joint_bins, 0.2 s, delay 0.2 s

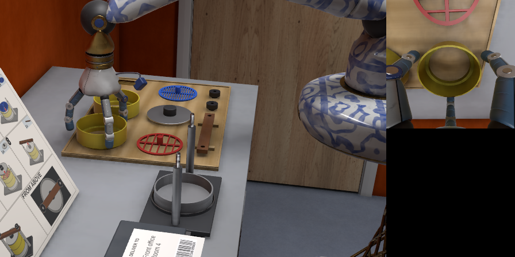R joints -16 67 2 47 -2 66 -42, 665 189 838, 0 0 -100, 50 87 0, 125, tips 0 -71 147, 61 35 147, -61 35 147. Torso joints 535. Base. Camera 309 1409 1459, 11 -89 -44, -99 -14 5

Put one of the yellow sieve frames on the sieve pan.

128 128 128 128 128 128 128 196 128 135 128 122 125 128 134 124 128 128 128 128 128
